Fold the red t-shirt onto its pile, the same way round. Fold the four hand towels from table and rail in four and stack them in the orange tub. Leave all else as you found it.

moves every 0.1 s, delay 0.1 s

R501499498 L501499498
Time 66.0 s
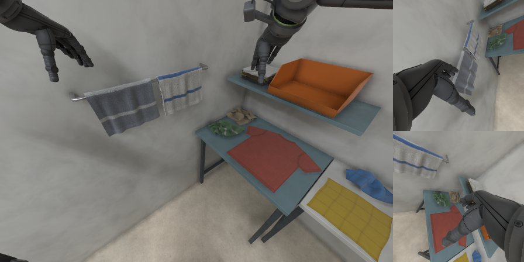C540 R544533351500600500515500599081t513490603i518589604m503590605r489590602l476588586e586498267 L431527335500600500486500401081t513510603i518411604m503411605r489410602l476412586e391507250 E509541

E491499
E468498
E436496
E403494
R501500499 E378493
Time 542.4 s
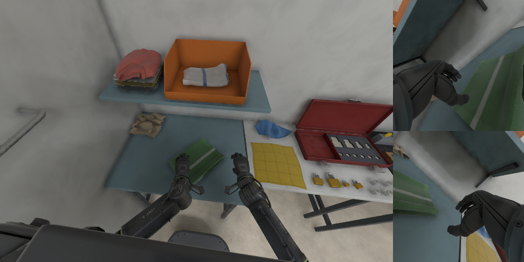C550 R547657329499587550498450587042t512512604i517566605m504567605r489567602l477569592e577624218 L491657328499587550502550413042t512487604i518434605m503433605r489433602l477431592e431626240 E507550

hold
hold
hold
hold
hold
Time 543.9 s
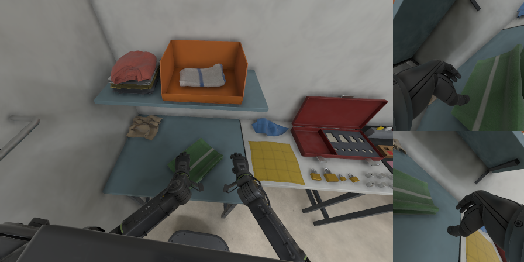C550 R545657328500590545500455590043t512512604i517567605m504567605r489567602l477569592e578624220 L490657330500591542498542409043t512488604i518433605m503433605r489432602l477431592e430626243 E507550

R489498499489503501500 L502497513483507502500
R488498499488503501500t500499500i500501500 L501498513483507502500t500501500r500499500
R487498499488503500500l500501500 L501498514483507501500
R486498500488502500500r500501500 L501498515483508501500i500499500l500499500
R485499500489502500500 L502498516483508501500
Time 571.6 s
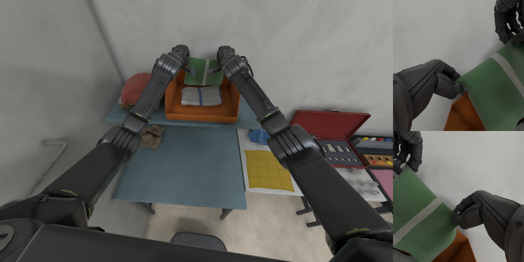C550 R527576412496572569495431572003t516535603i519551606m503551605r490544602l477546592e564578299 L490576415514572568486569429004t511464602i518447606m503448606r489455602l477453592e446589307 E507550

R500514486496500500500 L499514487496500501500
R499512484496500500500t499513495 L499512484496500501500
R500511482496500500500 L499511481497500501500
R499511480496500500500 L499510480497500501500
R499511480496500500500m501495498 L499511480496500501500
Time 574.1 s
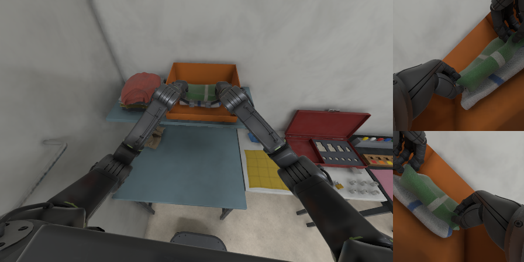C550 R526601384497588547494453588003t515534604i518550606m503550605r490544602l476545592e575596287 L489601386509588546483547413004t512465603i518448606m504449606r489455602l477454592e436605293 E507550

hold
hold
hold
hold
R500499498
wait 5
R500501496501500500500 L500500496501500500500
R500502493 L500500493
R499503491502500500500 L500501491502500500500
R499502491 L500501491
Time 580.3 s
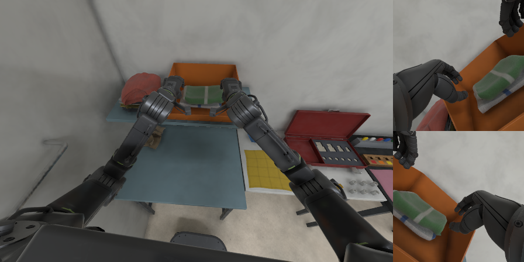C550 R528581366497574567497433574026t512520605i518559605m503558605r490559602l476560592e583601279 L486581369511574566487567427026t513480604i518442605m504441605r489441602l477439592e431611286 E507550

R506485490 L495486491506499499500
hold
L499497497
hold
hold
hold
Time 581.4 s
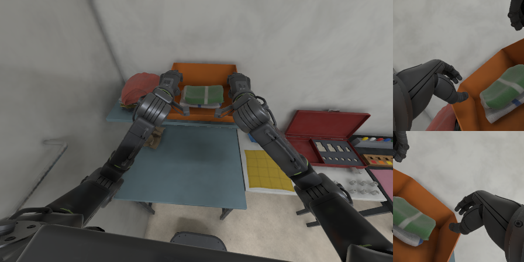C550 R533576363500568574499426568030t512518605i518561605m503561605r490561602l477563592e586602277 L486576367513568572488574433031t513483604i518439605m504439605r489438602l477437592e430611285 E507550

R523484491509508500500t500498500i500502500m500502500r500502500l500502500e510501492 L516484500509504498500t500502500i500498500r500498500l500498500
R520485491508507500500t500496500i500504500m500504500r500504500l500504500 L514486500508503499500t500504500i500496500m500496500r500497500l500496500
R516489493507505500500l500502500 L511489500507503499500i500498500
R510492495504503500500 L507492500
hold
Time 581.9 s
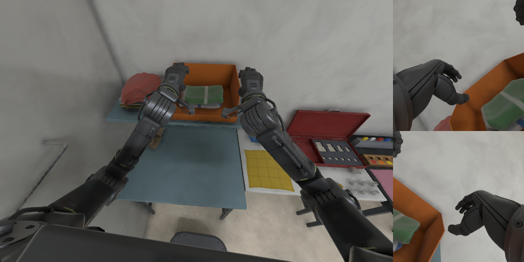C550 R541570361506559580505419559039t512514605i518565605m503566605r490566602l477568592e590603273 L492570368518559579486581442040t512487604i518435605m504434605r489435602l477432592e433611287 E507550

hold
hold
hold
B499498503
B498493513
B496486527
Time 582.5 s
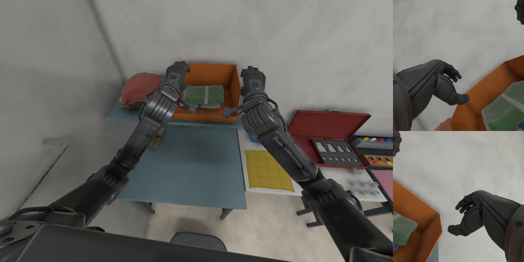C550 R542569360507559581505419559040t512513605i518566605m503566605r490566602l477568592e590603273 L493569368518559579487581443040t512487604i518435605m504434605r489434602l477432592e434611286 E507550

L501499497 B493479541
B491473553
B490468562
B489464568
B489462572
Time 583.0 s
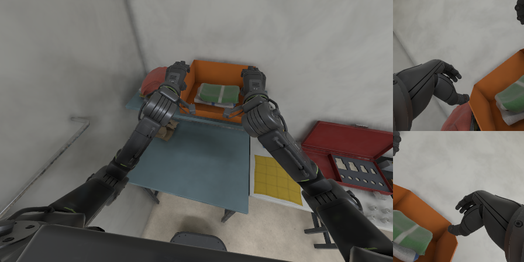C550 R542569360507559581505419559040t512513605i518566605m503566605r490566602l477568592e590603272 L492569368518559579486581443040t512487604i518435605m504434605r489434602l477432592e434611290 E507550

B489462573
B490463570
B490466564
B491471556
B493477546
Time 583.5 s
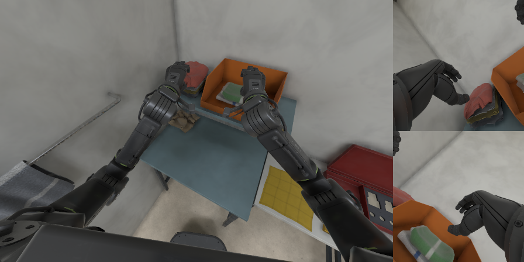C550 R542569361507559581505419559040t512513605i518566605m503566605r490566602l477568592e589603274 L492569368518559579486581443040t512487604i518435605m504434605r489434602l477432592e433611287 E507550

B495483533
R497500500 B497490519
L498500500 B499497508
B499500507
B497500514
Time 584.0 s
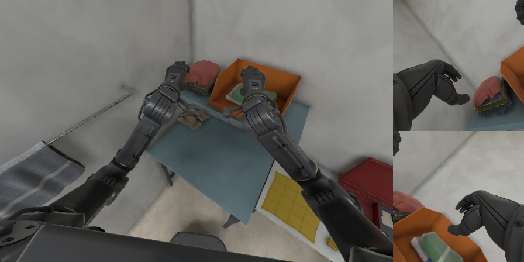C550 R542570361507559581505419559040t512513605i518566605m503566605r490566602l477568592e589603274 L492569369518559579486581443040t512487604i518435605m504434605r489434602l477432592e433611287 E507550

B494499524
B492499533
B491499541
B490498549
B488498556
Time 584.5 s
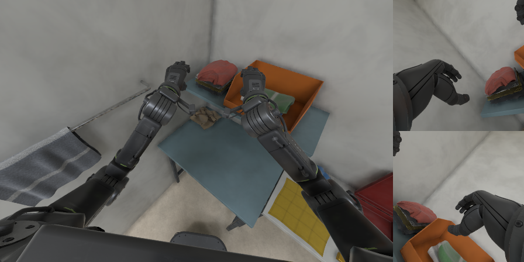C550 R542569360507559581505419558040t512513605i518566605m503566605r490566602l477568592e590603273 L492569368518559579486581443040t512487604i518435605m504434605r489434602l477432592e433611287 E507550

B487498562
B486497567
B485497571
B484497575
B483497578
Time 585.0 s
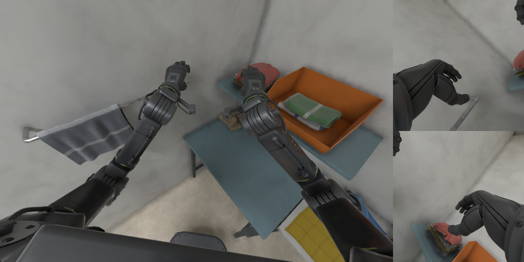C550 R542569360507559581505419559040t512513605i518566605m503566605r490566602l477568592e590603273 L492569368518559579486581443040t512487604i518435605m504434605r489434602l477432592e433611286 E507550

B483496580
B483496581
B483496581
B483497579
B484497576
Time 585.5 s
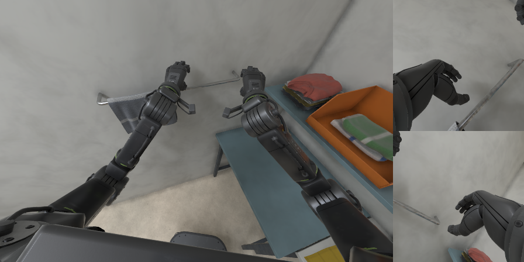C550 R542569360507559581505419559040t512513605i518566605m503566605r490566602l477568592e592603271 L492569368518559579486581443040t512487604i518435605m504434605r489434602l477432592e436611290 E507550

B485497573
B485497569
B486497564
B488498558
B490498552
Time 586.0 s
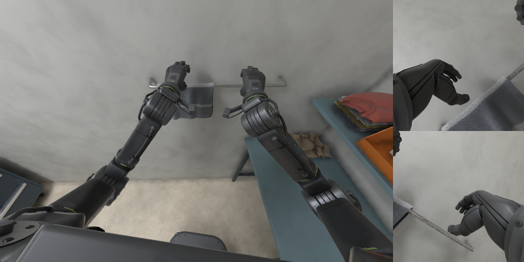C550 R542569361507559581505419559040t512513605i518566605m503566605r490566602l477568592e590603274 L492569368518559579486581443040t512487604i518435605m504434605r489434602l477432592e434611287 E507550

B491498544
B492499536
B494499527
B496499519
B498500510
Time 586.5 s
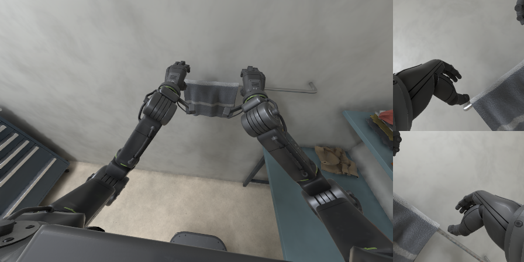C550 R542569361507559581505419559040t512513605i518566605m503566605r490566602l477568592e590603273 L492569368518559579486581443040t512487604i518435605m504434605r489434602l477432592e434611288 E507550

hold
hold
hold
hold
hold
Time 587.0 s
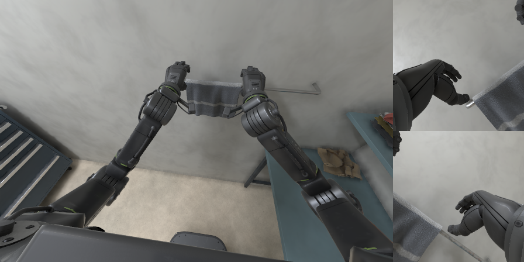C550 R542570360507559581505419559040t512513605i518566605m503566605r490566602l477568592e590603273 L492569368518559579486581443040t512487604i518435605m504434605r489434602l477432592e433611287 E507550

R500500502498500500500 L500500502498500500500
R500501507496500500500t501499500i500501500m500501500l500501500 L501501507496499501500t500501500i500499500r500499500
R501503514493500501500 L501503514493499502500
R501504520490500501500t500498500r500501500l500501500 L502505519490499502500m500499500r500498500l500499500
R502505523489500501500t500499500l500501500 L502505521489499502500i500499500
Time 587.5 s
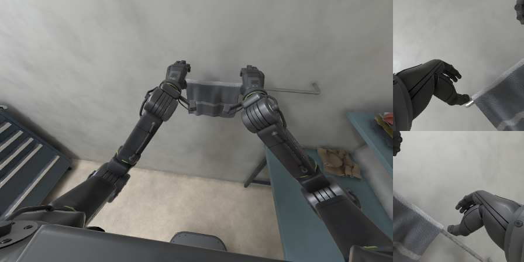C550 R542570364507563578506422563041t513513605i518566605m503567605r490566602l477568592e589602275 L493570371517563576486578439041t512488604i518434605m504434605r489434602l477432592e434609289 E507550

R501505524488500501500t500499500i500501500m500501500l500501500 L502505522488499502500t500501500i500499500
R502505523488500501500r500501500 L502505522488498502500m500499500
R501505523488500501500t500499500l500501500 L502505522488498503500i500499500l500499500
R501504519489500501500 L502504519490499502500
R501503515492500501500 L502503515492499502500
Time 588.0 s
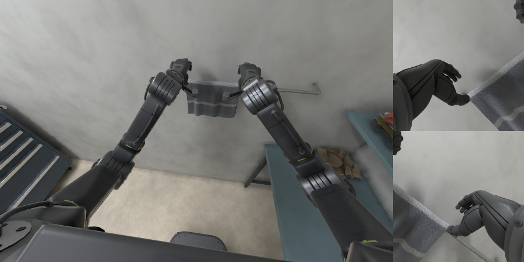C550 R543573374506576565507435576043t513511605i518567605m503567605r490568602l477570592e585596283 L493573381513576564485565426043t512488604i518433605m503433605r489432602l477430592e439602297 E507550

R500501509495500501500
hold
L500499500499500500500
hold
hold
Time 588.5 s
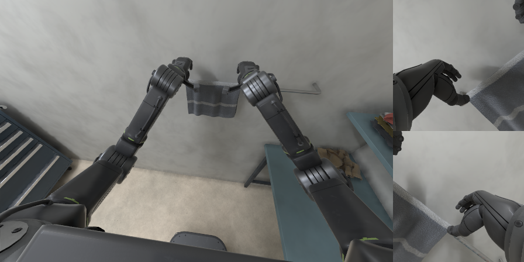C550 R543574376505579561507438578043t512511605i518567605m503567605r490568602l477570592e584594285 L494574383512579561485562423043t512488604i518433605m503433605r489432602l477430592e440601299 E507550

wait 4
L499500499
hold
hold
hold
R500502502499500500500 L500501501499500500500
R501504505497500500500 L500504503498499501500
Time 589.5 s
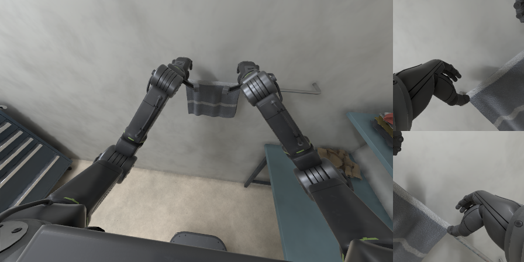C550 R543574376505579561507439579043t512511605i518567605m503567605r490568602l477570592e584594285 L494574384512579560485561423043t512488604i518433605m503433605r489432602l477430592e440600299 E507550

R501508509494501500500 L501508506496499501500
R501511512492501500500 L501511509495499501500
R501513513491501501500 L501513511494499501500
R501514513490501501500 L501514511494499501500
R501515512490501501500 L502516510493499501500
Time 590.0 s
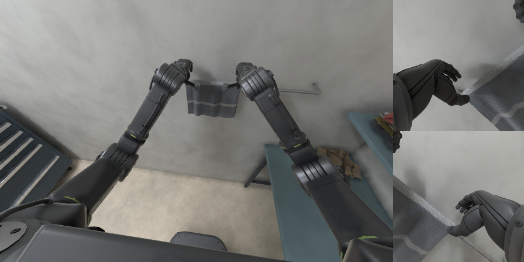C550 R543579381506585553509447584043t512511605i518567605m503567605r490568602l477570592e581592288 L494579387510583555485556418043t512488604i518433605m503433605r489432602l477430592e442599300 E507550

R501516511489501501500 L502516510493499502500
R501517509489500501500e494490509 L502517509493499502500
R501517508489500501500 L501517509494500501500
R501516506491500501500 L501515507494500501500
R500512504493500501500 L501512505
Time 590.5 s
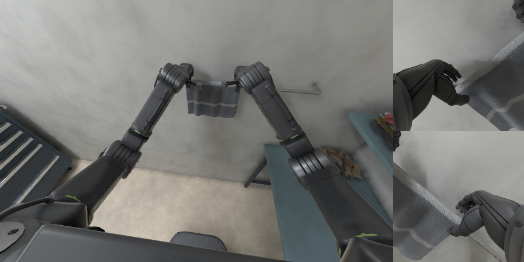C550 R544586385505591540510459591043t512511605i518567605m503567605r490568602l477570592e579589290 L494586391508587548485548414043t512488604i518433605m503433605r489432602l477430592e444598302 E507550

R500508501495500501500 L501507502497500500500
hold
hold
hold
hold
Rt500502500i500499500m500499500r500498500l500497500 Lt500498500i500501500r500502500l500503500
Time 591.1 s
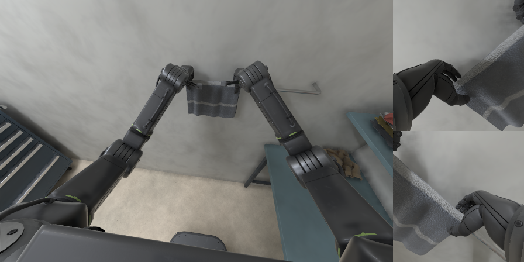C550 R544588385504593535510465593043t513511605i518567605m503567605r490567602l477569592e578588291 L495588392508589545485545412043t512488604i518433605m503433605r489433602l477431592e445597302 E507550

Rt500507499i500497500m500498500 Lt501493500i500503500m500502500
Rt500502500i500499500m500499500r500498500 Lt500498500i500501500m500501500
Rt500506500i500497500m500498500 Lt500494500i500503500m500502500
Rt500501500m500498500r500498500l500498500 Lt500499500m500502500r500502500
Ri500499500m500499500r500494500l500495500 Li500501500m500501500r500505500l500505500
Rt500506499i500496500m500497500r500493500l500494500 Lt500494499i500504500m500502500r500506500l500506500
Rt500499500i500499500m501500500r500497500l500498500 Lt500501500i500501500m500501500r500503500l500502499
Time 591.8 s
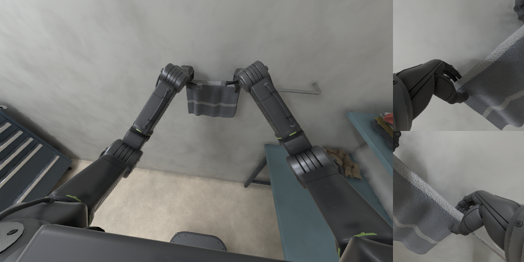C550 R544588385504593535510464593034t513517604i518563605m503564605r490561602l477563592e578588291 L495588392508589545485545412034t513482604i518436605m504435605r489438602l476437592e445597302 E507550

Rt500505500i500497500m500498500r500498500l500497500 Lt500495499i500503500m500502500r500503500l500503499
Rt500498500i500499500m500498500r500502500l500502500 Lt500503500i500501500m500502500r500498500l500498500
Rt500499500r500499500l500499500 Lt500499500i500503500m500505500r500501500l500501500
Rt500503500i500498500r500497500l500497500 Lt500498500m500501500r500503500l500503500
Rt500501500m500498500r500499500l500499500 Lt500499500m500502500r500501500l501502500
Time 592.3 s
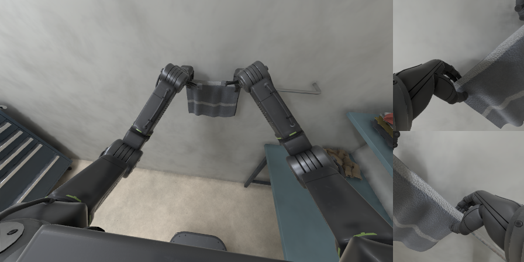C550 R544588385504593535510464593030t513518604i518561605m503562605r490560602l476562592e578588291 L495588392508589545485545412029t513481604i518440605m504439605r489439602l476438592e445597302 E507550

Rt500503500m500499500r500497500l500496500 Lt500498500i500502500r500504500l501504500
Rt501507498i500495499m500497499r500497500l500497500 Lt500493499i500504499m500503499r500504500l500504500
Rt501513497i500493499m500496499r500496500 Lt501488497i500507498m500504499
Rm500496499l501498500 Lt501488497m500504499r500503500l500503500
Ri499495499m500497500r500498500l501498500 Li500506499m500503500r500502500l500502500
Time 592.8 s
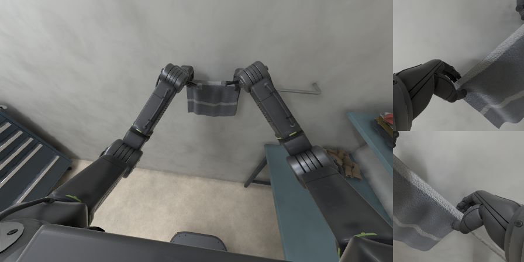C550 R544589385504593535510465593019t513525603i518556605m503558604r490556603l476557592e578588291 L495588392508589544485545412019t513475603i518444604m504442604r489445602l477443592e445597302 E507550

Rt501509498i499494499m500497500r500497500l500497500 Lt501491498m500502500r500502500
L500499499m500502500l500501500
Rt501510498r500497499l500498500 Lt501490498i500506499m500503500r500503500l500502500
Rt501511497i500493498m500497499r500497499l500498500 Lt501490497
R500499499m500496499r500496499 Lt501489497i499507498m500503499l500502500
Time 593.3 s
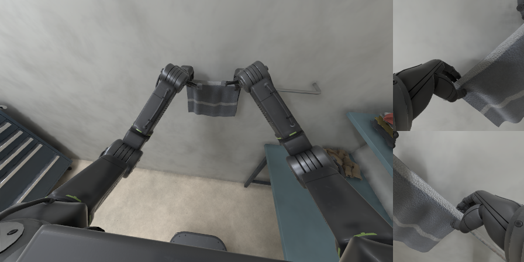C550 R544588385504593535510464593018t513526604i517556605m503556605r489555603l477554592e578588291 L495588392508589545485545412018t513475604i518445605m504444605r489447603l477446592e445597302 E507550

Lm500503499r501503500l500502500
hold
Lm500503499
Li500507499
hold
hold
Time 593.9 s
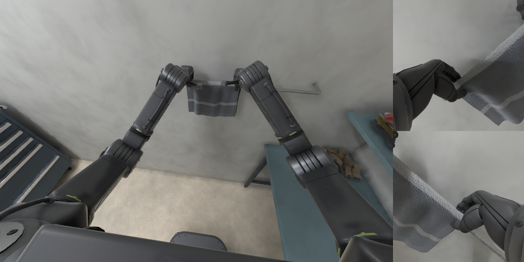C550 R544588386504593535510465593017t513526604i517555605m503556605r489554603l477553592e578588291 L495588392508589545485545412017t513475604i517445605m503445605r489448603l476449592e445597302 E507550

Lt501488497m500504499r500503499
hold
Ll500501500
Li500508498r500504499
Lt501487496m500504499
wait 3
Rt501512496i500493498 L500499498t501486496i500509498m500505499
R500498498t501513496i500492498 L500498498
R500497498
L499497498t501485495r501504499l500501500
R500496498 L499497497i499509497m500505498
R500496497l500499500
R499495497 L499496497
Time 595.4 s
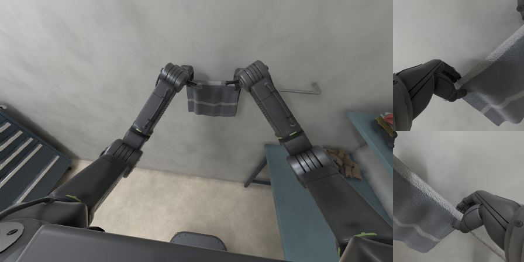C550 R544588385504594535510465593017t513525604i518555605m503555605r489554603l477553592e578588291 L495588392508589544485545412017t513475604i518446606m503446605r489448603l476450592e445597302 E507550

Rm501496499 L499496496
R499495496 L499495496
R499495496r500496499 Lt501484495
R499495496t501515496 L499495496
R499495496 L499495495
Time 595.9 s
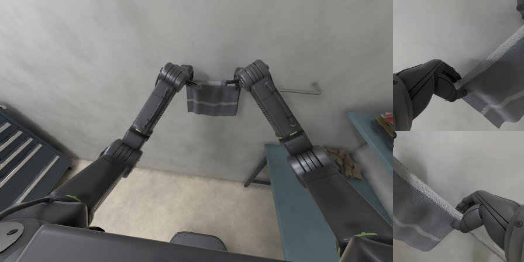C550 R544587385504594535510465593017t513525604i518555605m504555605r489553603l476552592e578588290 L495588391508589544485545412017t513475604i517446605m503446605r489449603l476450592e445597301 E507550

L499495496
R500497497i500492498m500496499l500499500 L500496496
R500498497 L500497497
R500498498t501514495 L500498497
R500499498t501514495i499493498m500497499l500499500 L500498498
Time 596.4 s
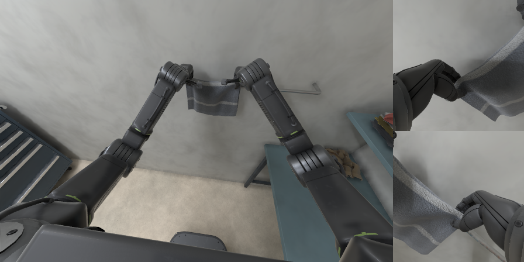C550 R544586385504593536510464593013t514527604i518553605m504553605r489552603l476551592e578588291 L495586391508589545485545412015t513474604i517446605m503446605r490451602l476450592e445597302 E507550

R500500500m500497499
R500501501r501498499 L500501501
R501500500t500508498 L500500500
R501500500 Lr500501500l501501500
R501499500i500494499 L500499499i500506499
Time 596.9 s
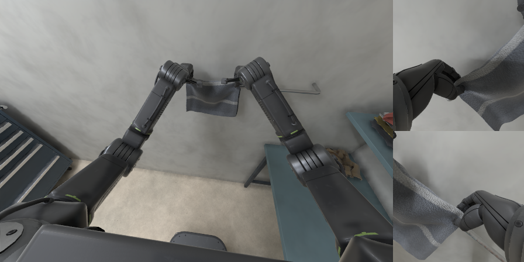C550 R544585385504593535510464593006t513533603i517551604m504552604r490549601l476550592e578587292 L495585391508589545485546412005t514466602i517450604m503448604r490452602l476450592e445597303 E507550

Rm500497500l501499500 Lm500503500
R501499499t501509497 L500499499m500503499
R500499499i500493498l500498500 L500498499t500492498i500507498m500504499r500501500l500501500
R500499499t501510496m500497499l500498500 L500498498
R500498499m500496499 L499498498t500492497r500501500
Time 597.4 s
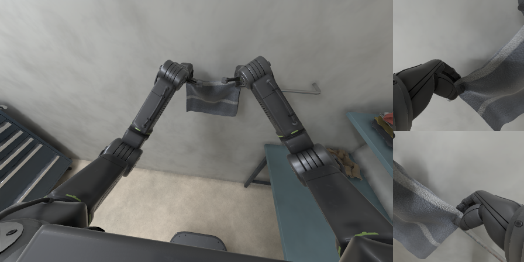C550 R544585384504593535510464593005t514533603i517550605m504551605r490549601l477549592e578587292 L495585391508589545485545412005t514466602i517450605m503449605r490453602l477451592e445596303 E507550

R500498498 L499498498t500491497i500507498m501504499r500502500l500501500
R500497498 L499497498l500501500
R500497498 L500496497
R500496497 L500496497i500508498m500505499l500501500
R500496497i500493498 L500496497
